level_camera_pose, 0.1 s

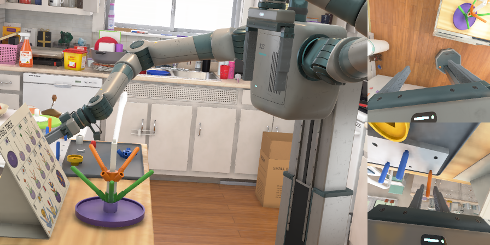R -462 546 1866, -81 57 -14, 17 0 -99, 31. L 202 176 1313, 0 100 0, -42 0 91, 128. Camera 1519, 2 22 98, 100 -9 0
R385636717419557486517500401031 L551544578500600500458500591128

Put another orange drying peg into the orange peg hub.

R384637716
